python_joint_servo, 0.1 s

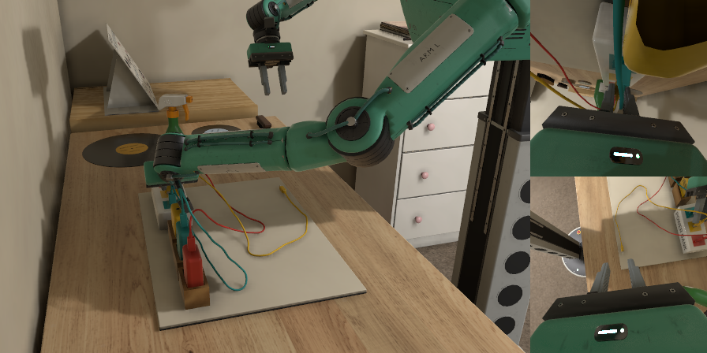R joints 52 73 -74 122 -81 57 -60, 419 -245 252, -7 57 -82, 99 13 1, 34. L joints 44 5 -49 47 84 -54 107, 697 -64 83, 10 -76 -64, 99 13 0, 15. Torso joints 785. Base. Camera 639 1071 591, -13 -91 -40, -99 15 0
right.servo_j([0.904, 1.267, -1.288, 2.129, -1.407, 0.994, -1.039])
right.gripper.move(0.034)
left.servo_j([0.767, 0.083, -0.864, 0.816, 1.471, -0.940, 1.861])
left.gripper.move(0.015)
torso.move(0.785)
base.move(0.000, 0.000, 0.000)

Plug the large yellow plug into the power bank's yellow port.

right.servo_j([0.905, 1.263, -1.287, 2.122, -1.403, 0.997, -1.043])
left.servo_j([0.769, 0.061, -0.855, 0.758, 1.478, -0.934, 1.818])
left.gripper.move(0.000)
